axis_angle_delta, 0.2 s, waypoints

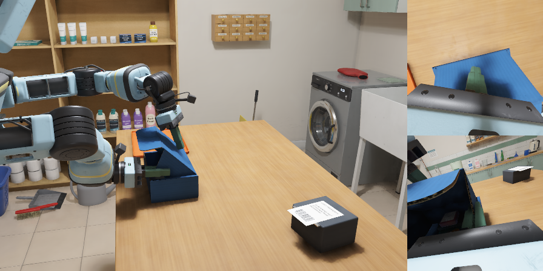R 598 24 95, 100 1 -8, 1 -100 -3, 2. L 657 130 134, 29 -14 -95, -41 -91 1, 0. Base. Camera 510 -982 573, 19 92 -34, 98 -20 0

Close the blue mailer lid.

right position: 0.1 0.0 -0.1; rotation: 0.00 -0.01 -1.00 0.5; gripper: 2.4
left position: -0.1 0.1 -0.9; rotation: 0.06 0.02 1.00 0.6
base: 0.0 0.0 0.0
